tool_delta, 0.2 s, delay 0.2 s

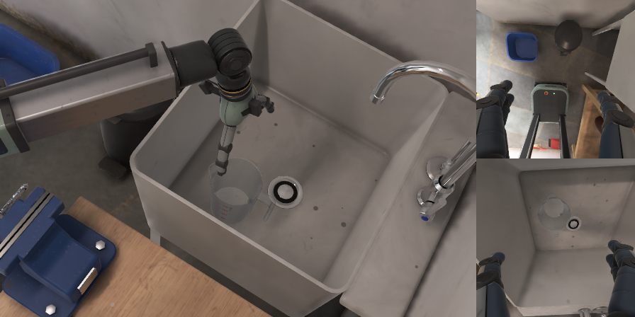R 128 1061 591, 22 97 -11, 51 -1 86, 126, tips 0 -86 139, 12 84 140, -12 85 140. L -335 920 933, 0 100 0, 86 0 -52, 126, tips 0 75 145, 12 -74 147, -12 -74 147. Camera 1954, 10 89 45, 99 -11 0

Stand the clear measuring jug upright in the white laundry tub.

R494500483500500500500t500500500i500501500m500501500 L500500500
